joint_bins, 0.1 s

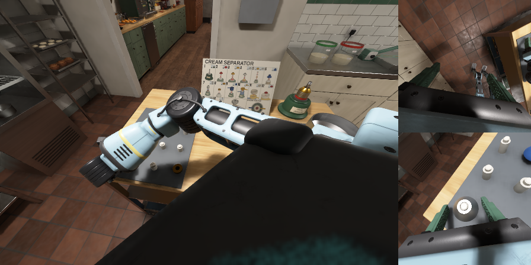R joints 103 -2 -114 75 -139 71 106, 602 33 875, 70 -10 -71, -14 -99 0, 75. L joints 139 63 -101 92 104 -104 30, 473 410 1160, 0 0 -100, 0 -100 0, 110. Torso joints 464. Base. Head -40 48. Camera 138 -51 1380, 51 -43 -74, -64 -77 0

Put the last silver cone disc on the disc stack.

127 127 128 127 128 128 128 127 128 128 128 128 128 128 128 255 128 128 128 128 128 128
